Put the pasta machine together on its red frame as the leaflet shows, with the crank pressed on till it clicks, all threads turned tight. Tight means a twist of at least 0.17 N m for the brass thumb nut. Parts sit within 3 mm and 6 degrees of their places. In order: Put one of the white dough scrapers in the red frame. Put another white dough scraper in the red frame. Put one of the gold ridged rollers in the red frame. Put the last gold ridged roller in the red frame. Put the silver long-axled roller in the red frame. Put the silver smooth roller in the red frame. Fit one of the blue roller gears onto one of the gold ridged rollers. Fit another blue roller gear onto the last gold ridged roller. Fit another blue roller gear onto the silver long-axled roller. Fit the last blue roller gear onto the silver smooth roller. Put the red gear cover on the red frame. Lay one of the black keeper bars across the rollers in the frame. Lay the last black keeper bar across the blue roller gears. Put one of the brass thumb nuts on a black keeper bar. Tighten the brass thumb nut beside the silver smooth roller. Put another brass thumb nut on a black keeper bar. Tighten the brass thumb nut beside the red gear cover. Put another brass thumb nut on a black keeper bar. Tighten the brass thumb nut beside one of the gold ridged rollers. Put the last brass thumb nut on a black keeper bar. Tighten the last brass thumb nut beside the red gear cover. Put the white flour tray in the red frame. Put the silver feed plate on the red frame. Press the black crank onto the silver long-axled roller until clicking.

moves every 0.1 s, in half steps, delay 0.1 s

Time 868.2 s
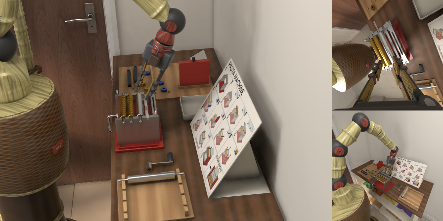C531 R473702621461591509586540468032e419570619

R503526421494536492500
R503530421494538492500
R503530421494538492500
R504530419494536492500
R504528419494536492500
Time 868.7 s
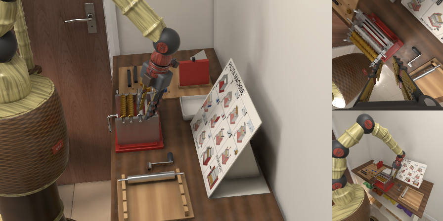C531 R474710599471594518570534437032e419572607

R504528419494536492500
R504528419493536494500
R504528419493536494500
R504528419494538492500
R504530419494538492500
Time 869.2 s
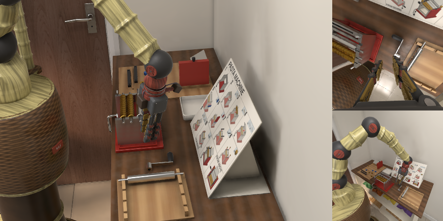C531 R476718578482596521547527416032e419577594

R503530421494538492500
R505528421494536492500
R503528431493532494500
R502530447495524495500
R500530471497516497500
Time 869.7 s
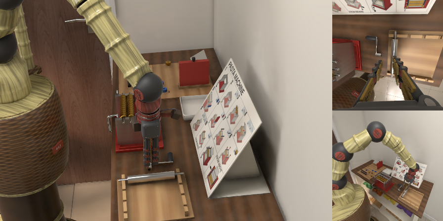C531 R478727558494598520518521404032e419582583

R500520490
R498510502
R497502503
hold
hold
